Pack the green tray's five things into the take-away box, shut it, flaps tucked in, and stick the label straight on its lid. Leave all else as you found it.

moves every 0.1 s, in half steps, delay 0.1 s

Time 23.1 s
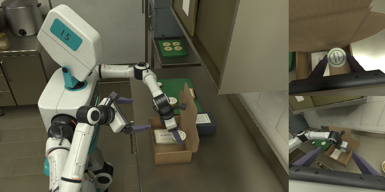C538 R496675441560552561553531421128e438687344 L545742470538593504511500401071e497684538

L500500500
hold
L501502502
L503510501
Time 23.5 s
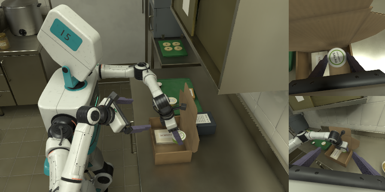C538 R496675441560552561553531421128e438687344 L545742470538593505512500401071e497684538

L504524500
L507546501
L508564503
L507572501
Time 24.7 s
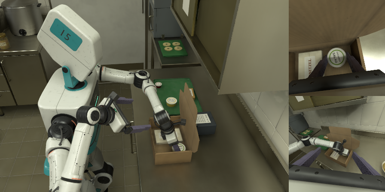C538 R496675441560552561553531421128e438687344 L547766470538593505512500401072e496697537

hold
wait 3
L497490499
L493476499
L488452499
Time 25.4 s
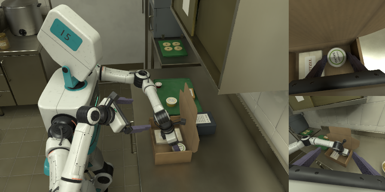C538 R496675441560552561553531421128e438687344 L547765470538593505512500401082e496697537

L483432502
L481422511e502456519
L481428529e501456535
L482446560
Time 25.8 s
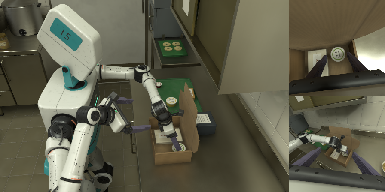C538 R496675441560552561553531421128e438687344 L543750472538592504512500401082e497690540

L485468585
L489480601
L488486608
L489490610499500503500
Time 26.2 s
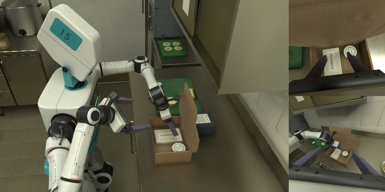C538 R496675441560552561553531421128e438687344 L540743490538592504512500401082e495685557

L490494612500498504515
L491496611
L493496610502498504500
L496500611
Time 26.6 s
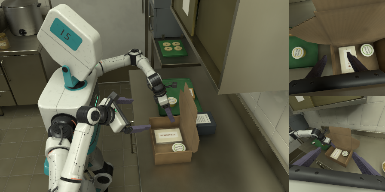C538 R496675441560552561553531421128e438687344 L538741514537593504512499401083e486685579

L498506610502498504500
L501514608500498504500
L506520608e440504560
L508524609499498503500e440502551
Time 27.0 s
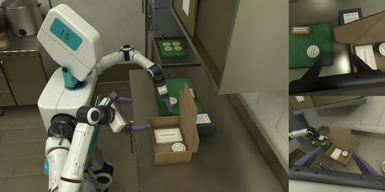C538 R496675441560552561553531421128e438687344 L538743538534594504513500401097e473687595

L509524607502496504500
L508524603502496504500
L508524594
L506518573
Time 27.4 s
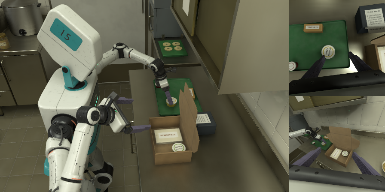C538 R496675441560552561553531421128e438687344 L540749561532595505515500401097e461688605

L505510547501498502500
L502504521
L501502506500500500500
hold
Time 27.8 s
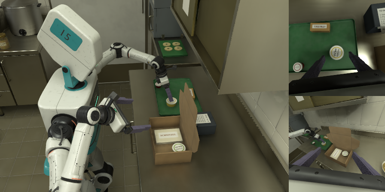C538 R496675441560552561553531421128e438687344 L540751570531595505516500401097e457689607

hold
L503510501
L507524501
L512542503
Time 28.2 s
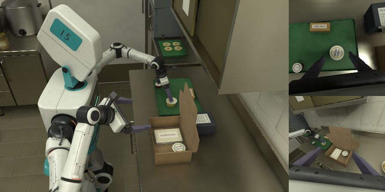C538 R496675441560552561553531421128e438687344 L541752570531595505516500401097e456689607

L515552504
L514550502
L512544503
L508532503
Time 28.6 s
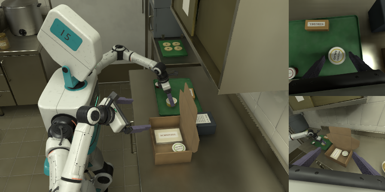C538 R496675441560552561553531421128e438687344 L544763571531595505515500401097e458692606

L505518502
L504506500
L502502499
hold
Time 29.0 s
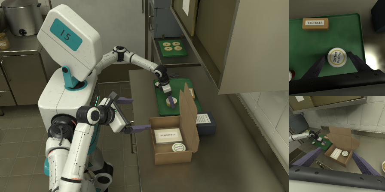C538 R496675441560552561553531421128e438687344 L545766571531595505515500401097e459694605

L500500500500500500461
hold
hold
hold
hold
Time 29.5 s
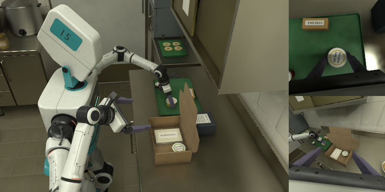C538 R496675441560552561553531421128e438687344 L545766571531595505515500401072e460694605

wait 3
L500490500
L499478498
L497462490e499480503
L494448478500504500500
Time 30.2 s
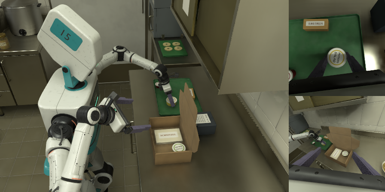C538 R496675441560552561553531421128e438687344 L545764571531595505515500401071e459693605

L492444455500508500500
L488448430500512500500
L484454412501514502500
L481456405500516500500
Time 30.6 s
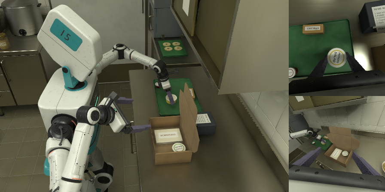C538 R496675441560552561553531421128e439687344 L543753561532595503510500401071e462689604

L480460403500518500500
L482462402498520501500
L483466400498522501500
L482472398500524500500
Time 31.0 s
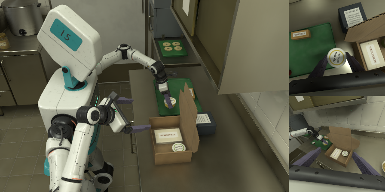C538 R496675441560552561553531421128e439687344 L539744540532595499497500400071e470687598

L481480396500524500500e544482454
L483488395498522501500
L484496394500514500500
L483502395500506500500
